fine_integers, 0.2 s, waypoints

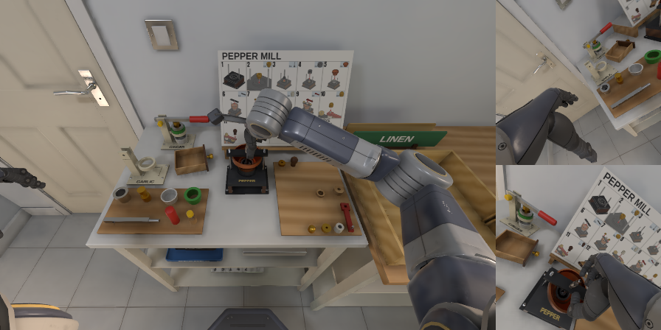R 550 -2 153, 2 10 -99, 100 0 2, 20, tips 16 23 107, 17 71 107, 6 43 74, -10 41 65, -22 40 58. L 328 479 197, 0 0 -100, -100 0 0, 96, tips 15 12 123, 21 -106 124, 4 -106 125, -13 -107 122, -28 -104 102. Base. Head 0 49. Camera 111 2 579, 66 0 -75, 0 -100 0
54957,-180,15320,-21842,-21766,-1296,1969,1649,2265,10694,1712,7141,10723,612,4327,7404,-984,4104,6475,-2207,4004,5788,32817,47908,19662,22198,-22179,-4,9600,1503,1205,12306,2109,-10569,12422,400,-10623,12529,-1253,-10689,12155,-2813,-10438,10222,0,0,0,20,8497

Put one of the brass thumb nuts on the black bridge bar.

54958,-186,17758,-21792,-21907,-1177,2003,1645,2274,10693,1709,7147,10718,613,4378,7355,-984,4004,6575,-2091,3992,5838,32814,47900,19670,22207,-22189,-1,9600,1503,1205,12306,2109,-10569,12422,400,-10623,12529,-1253,-10689,12155,-2813,-10438,10222,1,0,0,47,8494
